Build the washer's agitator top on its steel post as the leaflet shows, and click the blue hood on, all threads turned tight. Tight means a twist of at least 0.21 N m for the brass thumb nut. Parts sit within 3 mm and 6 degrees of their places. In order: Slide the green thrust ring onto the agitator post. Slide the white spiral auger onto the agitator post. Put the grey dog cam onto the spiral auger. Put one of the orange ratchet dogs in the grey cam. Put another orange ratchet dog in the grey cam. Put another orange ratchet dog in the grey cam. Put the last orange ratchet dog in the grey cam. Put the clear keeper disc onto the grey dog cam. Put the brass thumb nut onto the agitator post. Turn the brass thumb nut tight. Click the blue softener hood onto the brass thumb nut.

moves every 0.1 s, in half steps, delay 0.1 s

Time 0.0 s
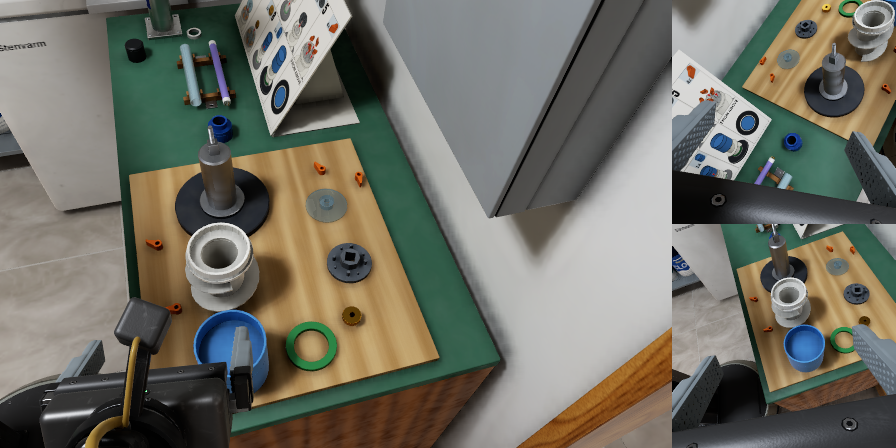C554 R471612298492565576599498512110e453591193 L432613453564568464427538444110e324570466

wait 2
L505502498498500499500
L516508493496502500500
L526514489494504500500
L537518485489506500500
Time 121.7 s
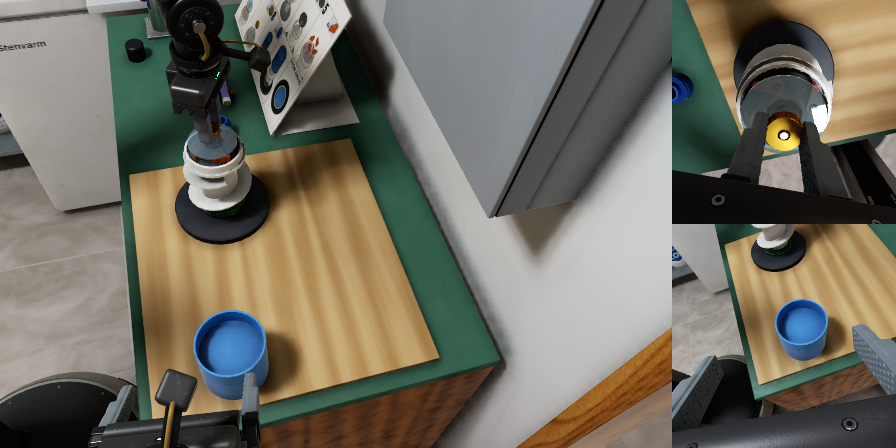C554 R471640298492564576599498512110e453618193 L461658406500600500471500404027e418568446

L500500500502598501500e499488493
L500500500500582500500
L500500500500566500500
L500500500500550500500
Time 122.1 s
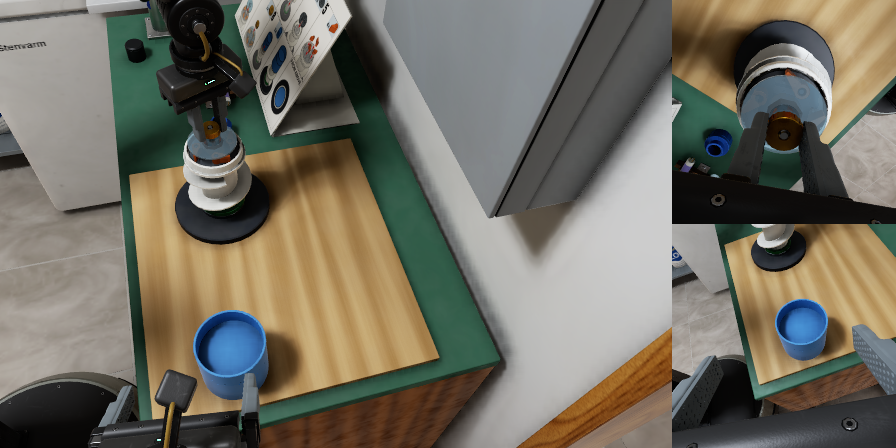C554 R471640298492564576599498512110e453618193 L461658406500600500419500442027e418566445

L500500500500534500500
hold
L500500500500506500500
hold
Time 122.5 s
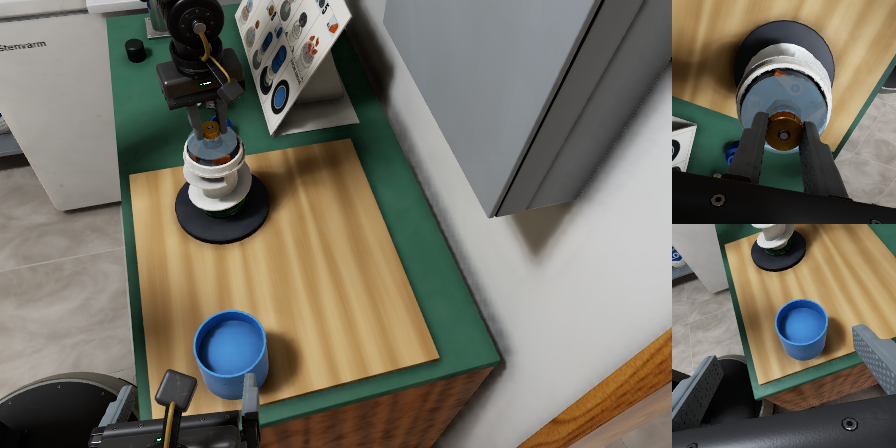C554 R471640298492564576599498512110e453618193 L461658406500600500409500458027e418566445

hold
L500500500500504500512
hold
hold
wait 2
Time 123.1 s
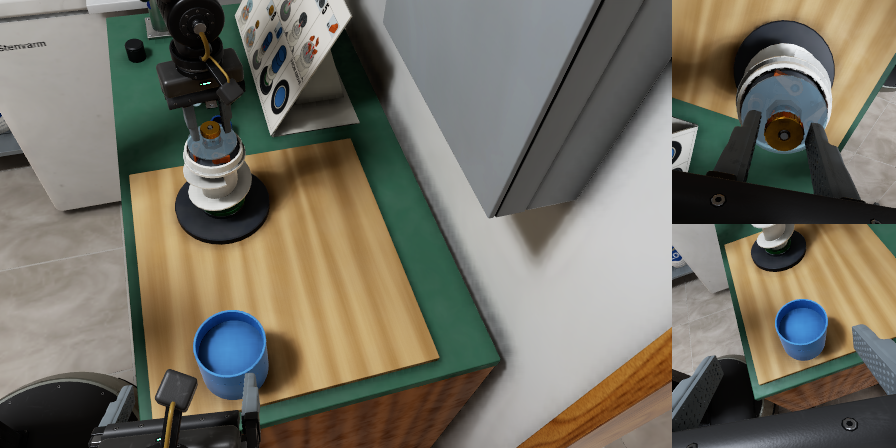C554 R471640298492564576599498512110e453618193 L461658406500600500408500460039e418566445

hold
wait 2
L499474497
L500456489496498498513
L506468459487494495500
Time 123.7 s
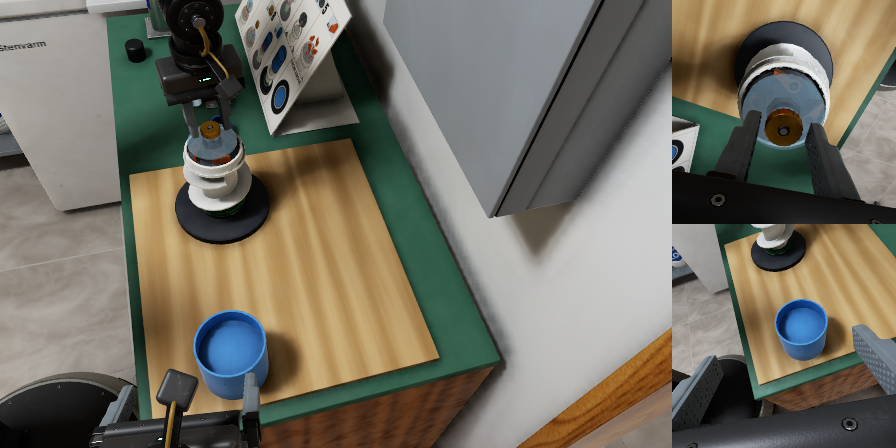C554 R471640299492565576599498512110e453618193 L461654405500600500408500460039e418565445

L510496428480490490528e503506503
L516520407473486487500e516522504
L520530394467484484527e523536507
L520536389466484482500e530546506
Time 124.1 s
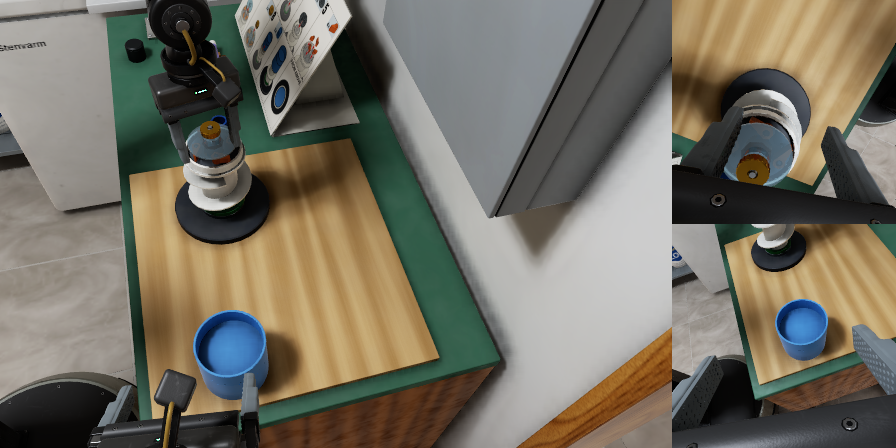C554 R471640298492565576599498512110e453618193 L464656386511598481413500451081e420568445

L520534389467486480516e537550500
L520534389465486479500e542554493
L521536390466484477515e547556485
L521536392469484476500e554562475
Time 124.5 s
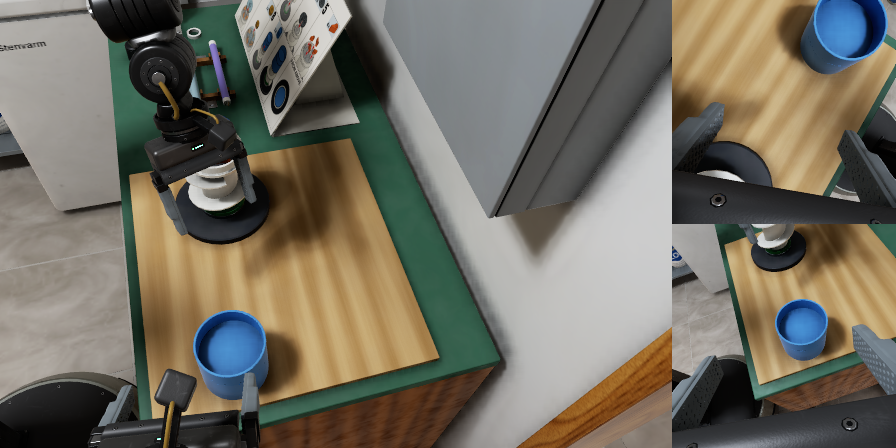C554 R471640298492565576599498512110e453618193 L469663362528588462419500442110e429579443

L521536392469484476500e559570466
L520534394469484476500e561578458
L520532398471486475500e558584454
L518530410475486477500
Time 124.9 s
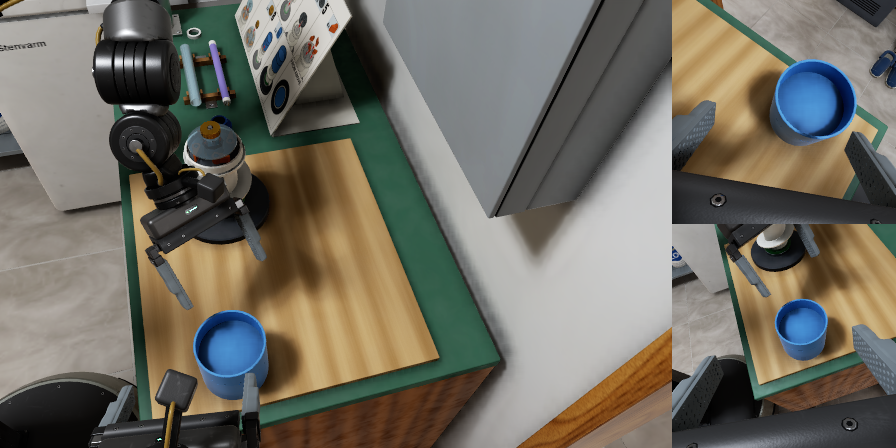C554 R471640298492565576599498512110e453618193 L473670342545574450425500434110e439589436

L514524428480488481500
L508522449485492485500
L506520470491496490500
L503514486495498496500
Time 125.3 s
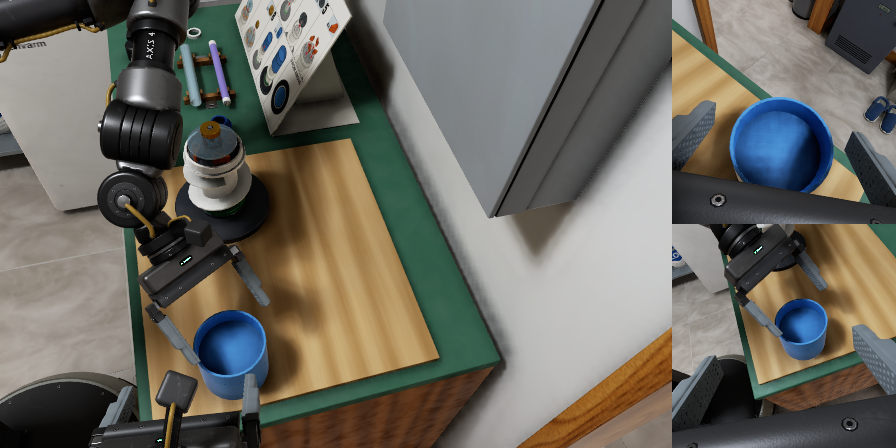C554 R471640298492564576599498512110e453618193 L476675329557561445430500429110e447607428

hold
hold
hold
L498516499
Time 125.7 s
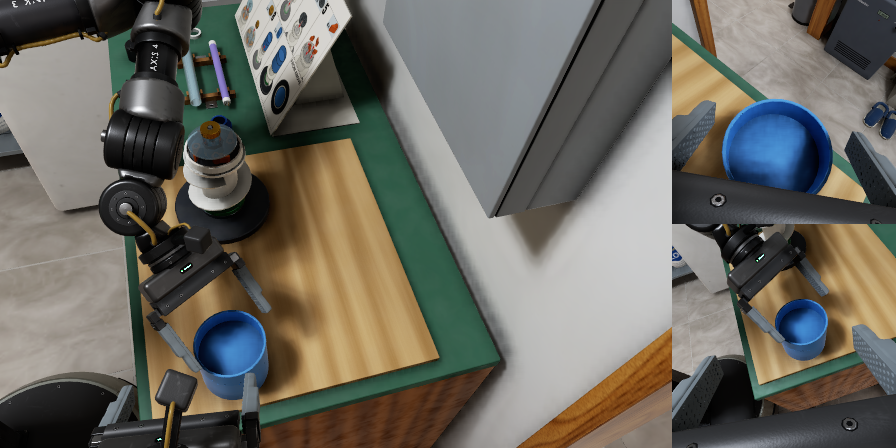C554 R471640298492564576599498512110e453618193 L476676327558560444430500428110e448611427

L496534500
L497546501
L499546502e491554507
L500542500e492548510
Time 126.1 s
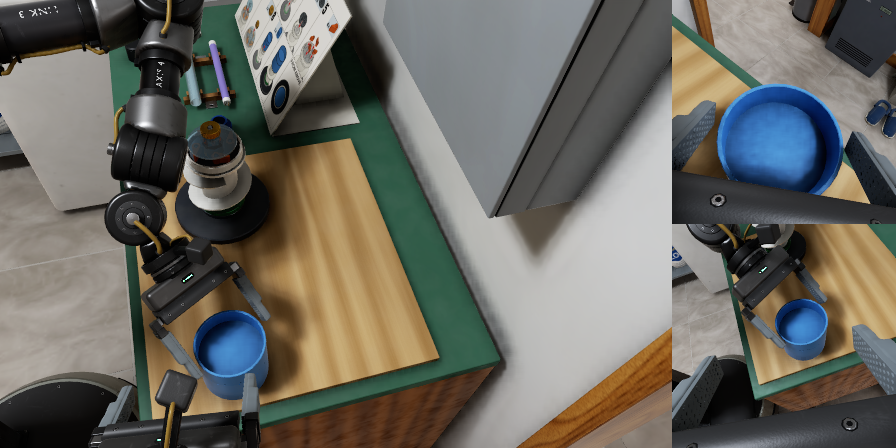C554 R471640298492565576599498512110e453618193 L476684327557560444430500428110e447619428

L500534500e491540505
L498520499e495524502
Le497510501
hold
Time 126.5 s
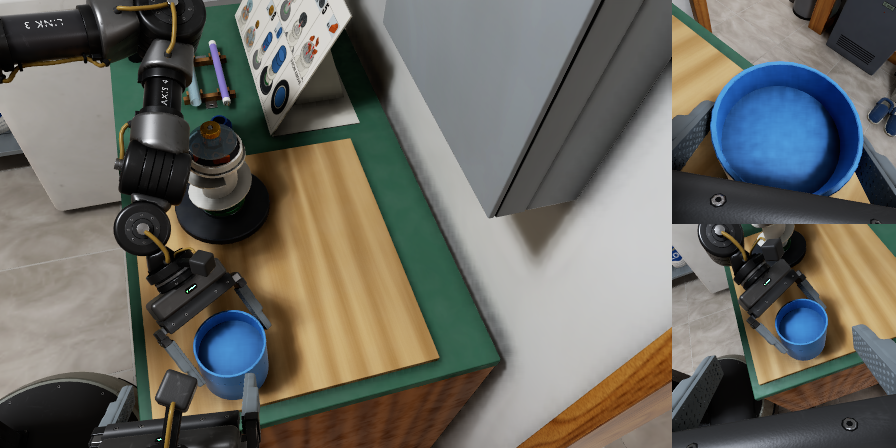C554 R471640298492565576599498512110e453618193 L475689327558560444430500428110e446627429

L500500500500500500460
L500500500500500500460
L500500500500500500460
L500498500500500500460
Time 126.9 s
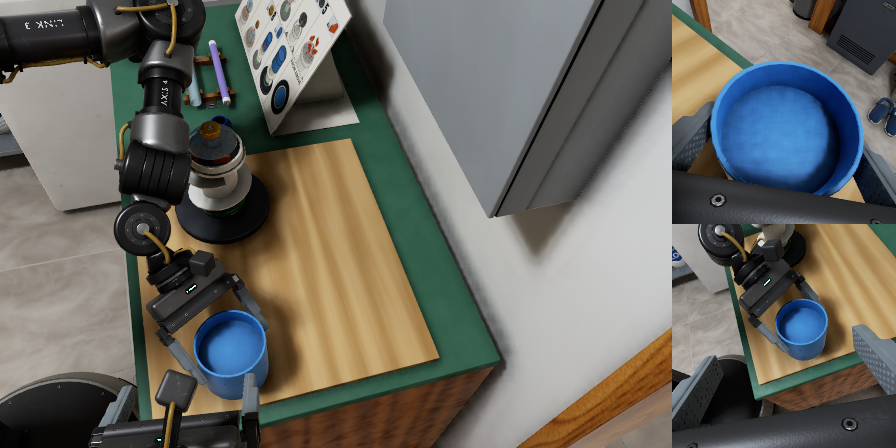C554 R471640298492564576599498512110e453618193 L475689327558560444430500428099e445627430

L500500500500500500490
L500500500500500500490
L497498501500500500490
hold
L500500500
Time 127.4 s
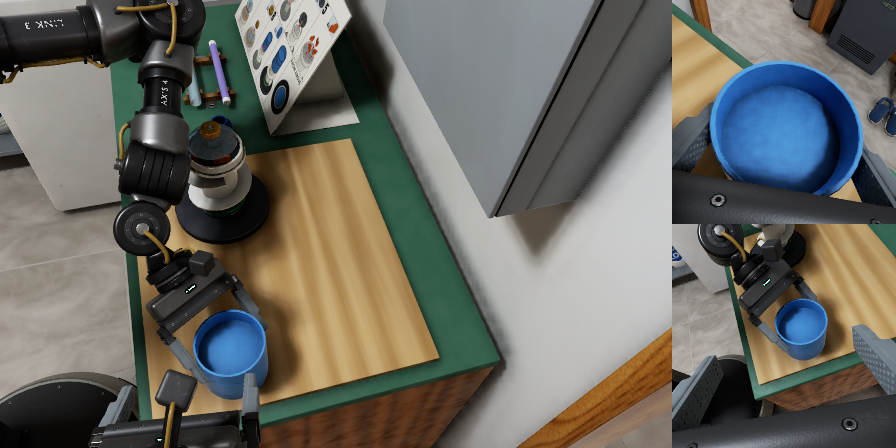C554 R471640298492564576599498512110e453618193 L475689327558560444430500428099e445627430

hold
hold
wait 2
L500474500
L501446503e509438493
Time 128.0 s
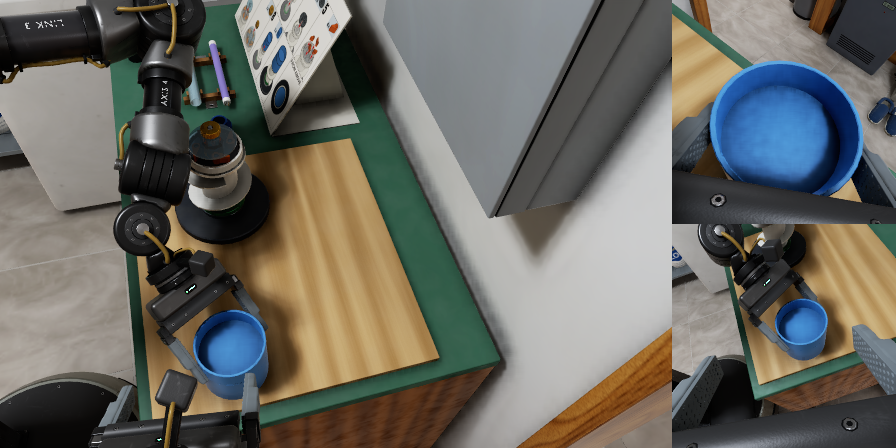C554 R471640298492564576599498512110e453618193 L475689328557560444430500428099e445627430

L505422509e512406498
L508408518e500390504
L515404537500500500500e482390523
L522408552e463406543
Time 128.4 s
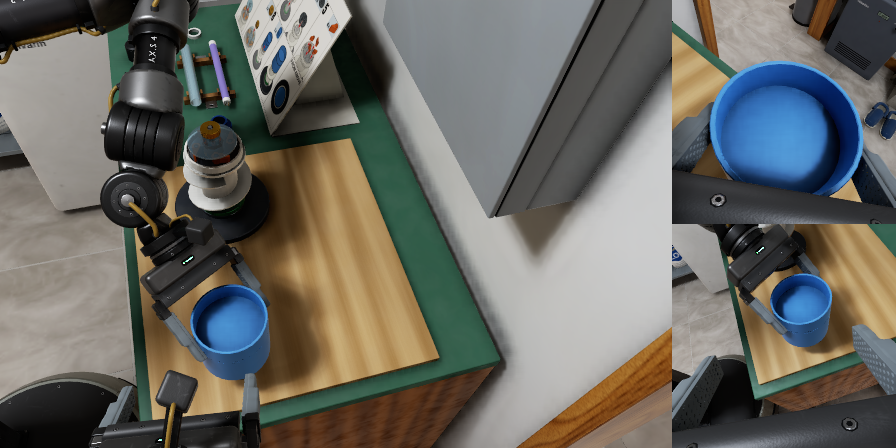C554 R471640298492564576599498512110e453618193 L477672330558560444430500428099e447610430

L526416567e447430560
L527426576e434444572
L524436583
L519440590
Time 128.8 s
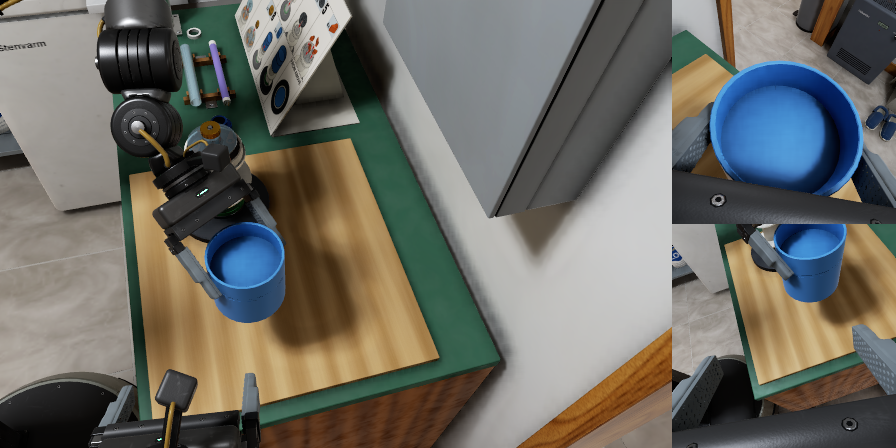C554 R471640298492564576599498512110e453618193 L482655345558560444430500428099e436593442

L509446594
L496452598
L484456597e406496565
L473458597e400498560
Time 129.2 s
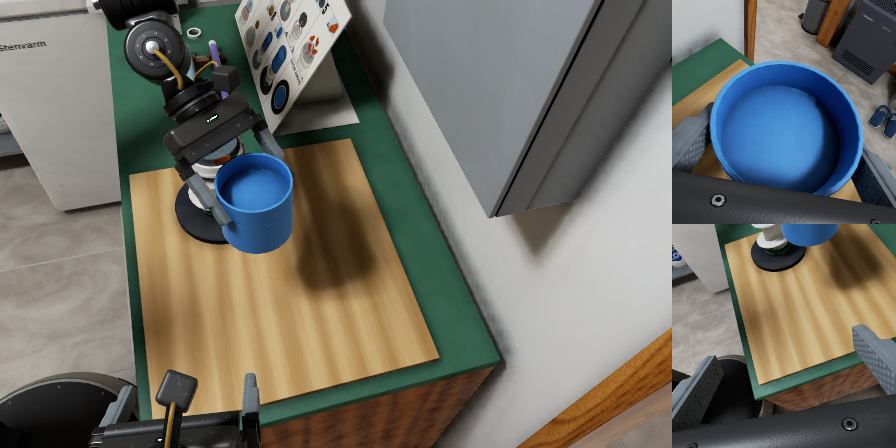C554 R471640298492564576599498512110e453618193 L483644366558560444430500428099e417590457

L464462593e397510555
L456466592e393516549
L449470592
L445478588
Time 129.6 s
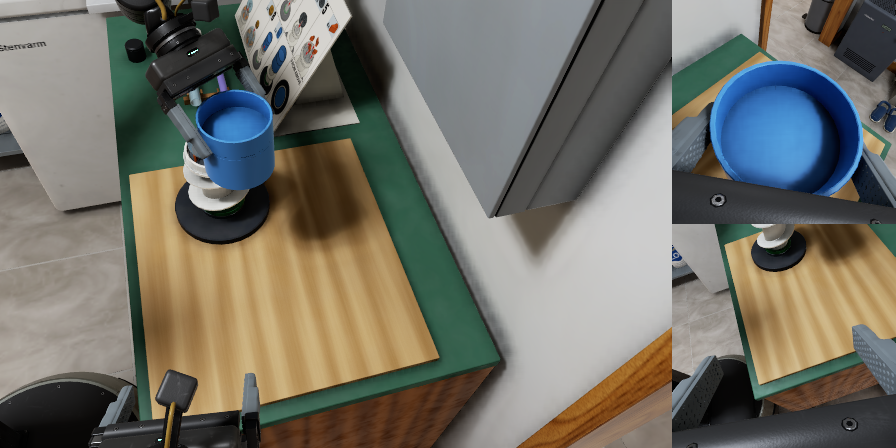C554 R471640298492564576599498512110e453618193 L475635386558559444430500428099e395592470

L443492585
L447510577
L465540548
L487562521
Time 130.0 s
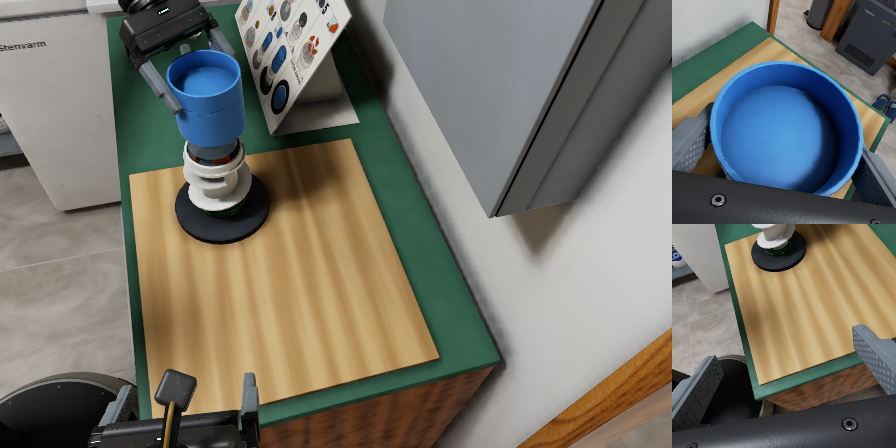C554 R471640299492564576599498512110e453618193 L463635403558559444431500428099e373602476

L498564504
L503550499
L500526500
L497508501
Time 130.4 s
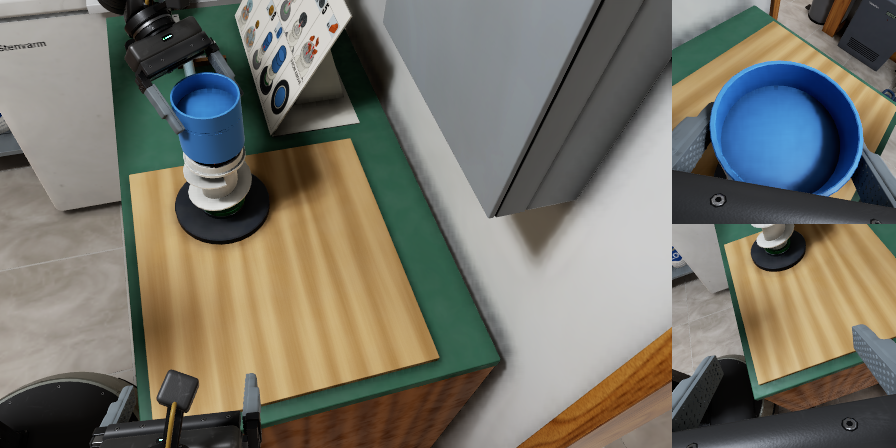C554 R471640298492564576599498512110e453618193 L462648404557560444430500428099e369607477

hold
hold
L507502494505500504500
L510506491510500508500
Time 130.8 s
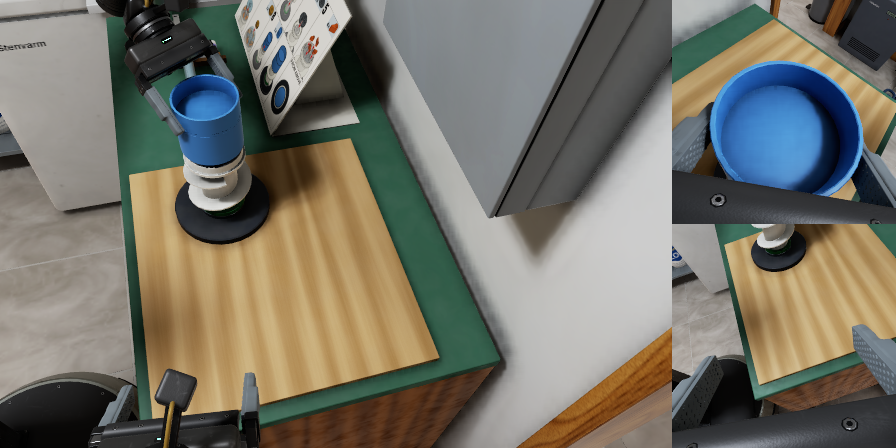C554 R471640298492565576599498512110e453618193 L462648404557560444430500428099e369607477

L508508490511500511500
L505508493508500508500
L500504500505500504500
L494502504
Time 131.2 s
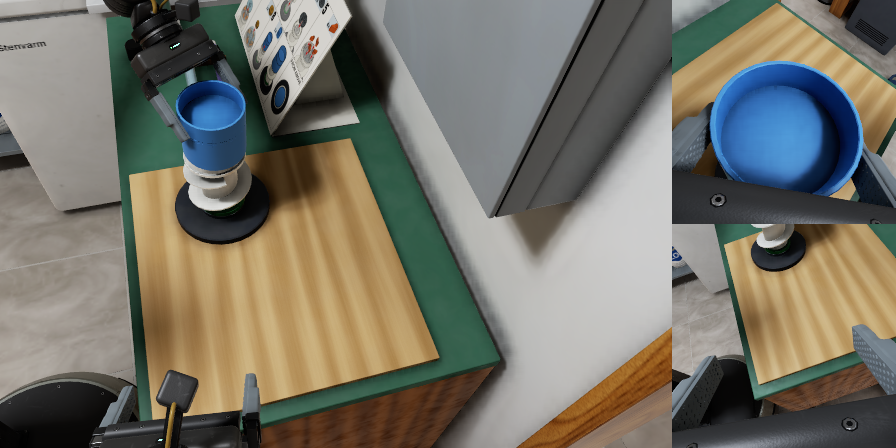C554 R471640298492564576599498512110e453618193 L464650403553567449430500428099e377603476

L491502505
L494502504498500499500
L496502505497500497500
L496504505494500493500
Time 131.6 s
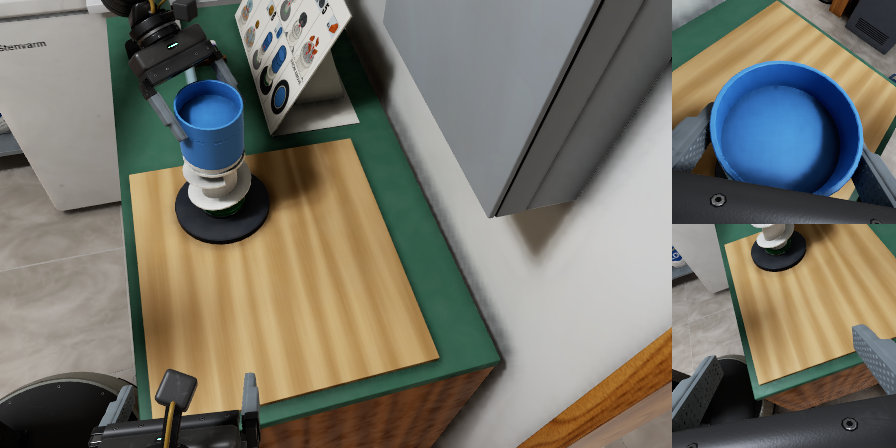C554 R471640298492564576599498512110e453618193 L463650404554566448430500428099e375604476

L494506504492500492500
L494508504490500492500
L497506503494500493500
hold
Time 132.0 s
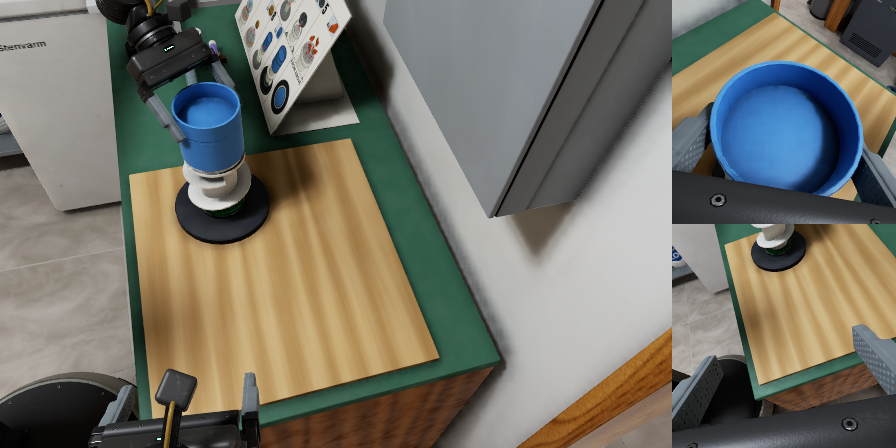C554 R471640299492565576599498512110e453618193 L462652404557560444430500428099e370608477

hold
L501506498
L500512500
L499518502
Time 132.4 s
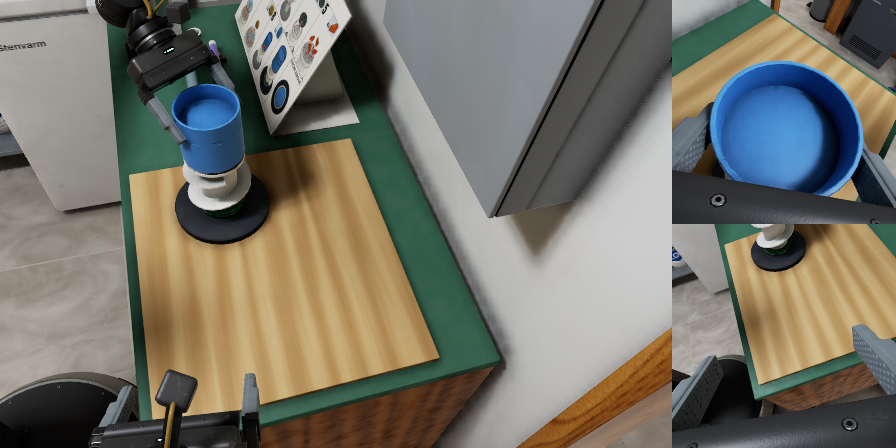C554 R471640298492564576599498512110e453618193 L462653404558560444430500428099e369609477

L499520502
L499528502
L499534502
L499536502
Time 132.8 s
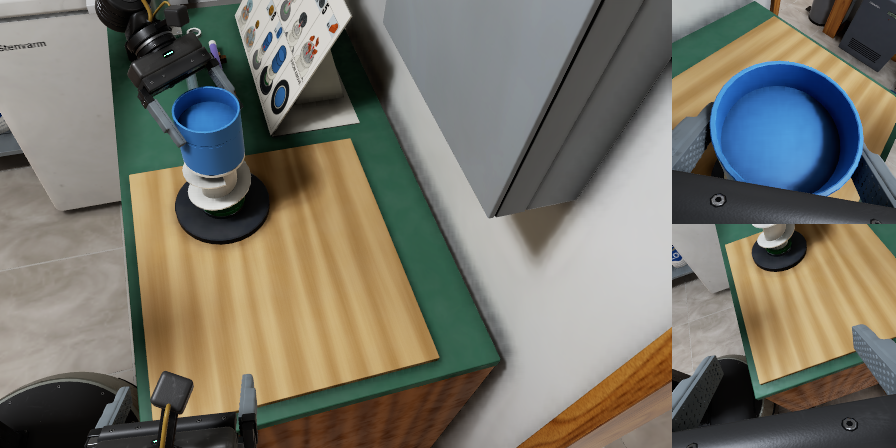C554 R470640298492564576599498512110e453618193 L462653404559558443430501428099e368609477

L499534502
L499524502
L499512502
L499502502
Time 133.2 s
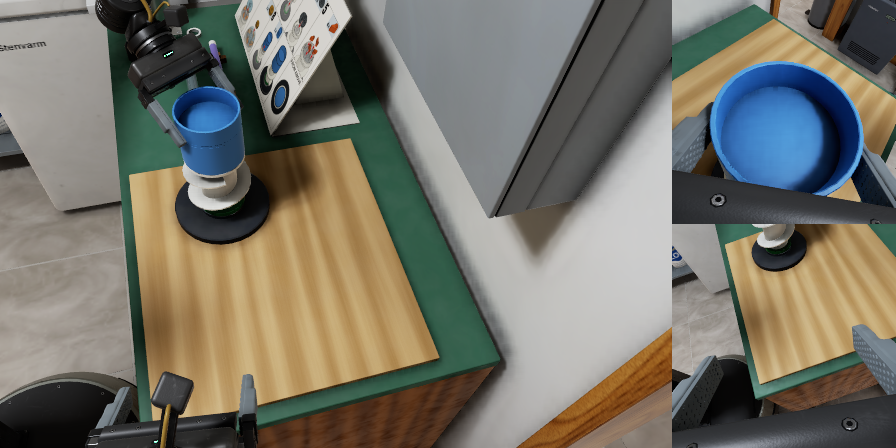C554 R471640298492564576599498512110e453618193 L462653404559558443430501428099e368610477

L499494502
L499492502
hold
L497492501
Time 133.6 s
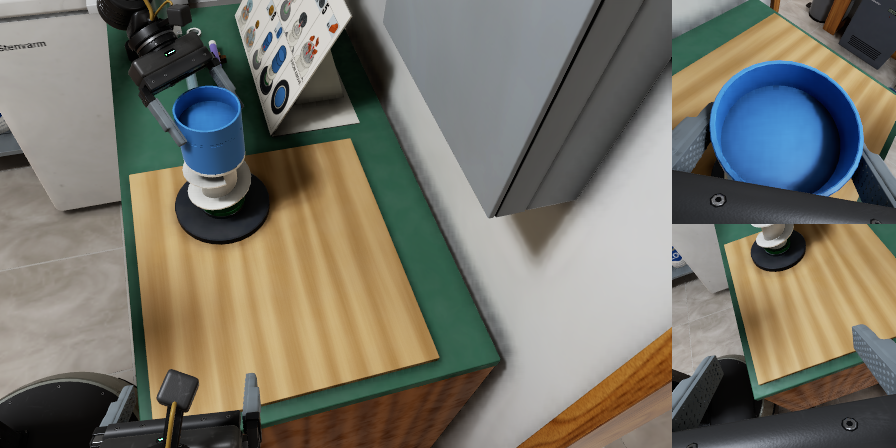C554 R471640298492565576599498512110e453618193 L462653404558560444430500428099e369609477

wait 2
L499498502
L499502502500500500511
hold
L497502501
